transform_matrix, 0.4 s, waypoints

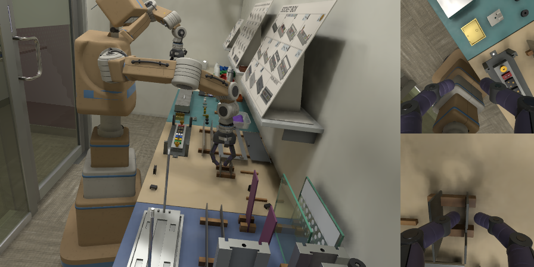R 466 -398 64, 4 -2 -100, -97 26 -4, 17, tips 0 -17 146, 0 16 147. L 350 234 281, -1 0 -100, 70 -71 -1, 32, tips 0 24 146, 0 -24 147. Base. Camera 76 -1330 627, 26 88 -40, 96 -24 12
right matrix: -0.260 -0.965 0.036 0.466 -0.966 0.259 -0.015 -0.398 0.005 -0.039 -0.999 0.064; gripper: 0.017; thumb: 0.000 -0.017 0.146; index: 0.000 0.016 0.147
left matrix: 0.711 0.704 -0.008 0.350 0.704 -0.711 0.001 0.234 -0.005 -0.007 -1.000 0.281; gripper: 0.032; thumb: 0.000 0.024 0.146; index: 0.000 -0.024 0.147
base: 0.000 0.000 0.000

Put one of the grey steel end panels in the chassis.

right matrix: -0.258 -0.965 0.038 0.467 -0.966 0.258 -0.016 -0.398 0.005 -0.041 -0.999 0.062; gripper: 0.007; thumb: 0.000 -0.011 0.146; index: 0.000 0.011 0.147
left thumb: 0.000 0.025 0.146
